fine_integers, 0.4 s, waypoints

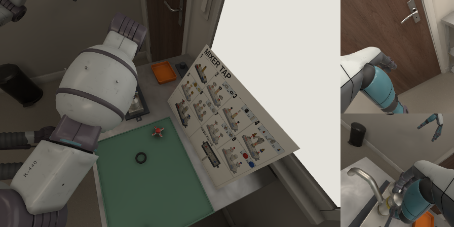R 725 -100 145, 2 0 -100, -12 99 0, 31, tips 22 32 153, 34 83 154, 9 84 154. L 705 475 205, 0 0 -100, -100 0 0, 119, tips 22 14 152, 30 -130 154, 6 -130 154. Base. Camera 691 -611 618, 23 47 -85, 91 -41 2
72453,-10005,14491,-1858,31165,-21,3084,2200,3245,15273,3408,8321,15438,860,8416,15450,70526,47512,20529,-22223,22202,24,11900,2154,1370,15189,2991,-12971,15356,581,-13022,15446,0,0,0

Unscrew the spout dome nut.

72521,-9897,14486,-5226,30896,11,1595,2116,5147,14773,3261,7447,15219,840,7350,15130,70552,47548,20480,-22231,22216,8,11900,2154,1370,15189,2991,-12971,15356,581,-13022,15446,-2,4,1
